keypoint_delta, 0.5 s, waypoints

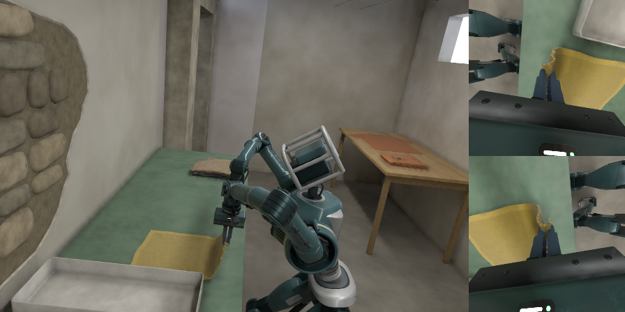R 57 697 1352, -4 100 0, 100 5 -6, 4. L 39 695 1108, -4 100 0, -100 -4 6, 4. Base. Camera 866, 3 31 95, 100 -10 0

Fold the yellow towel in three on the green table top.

R452534507537502498528496498 L453535507534502498525496499 B500500500
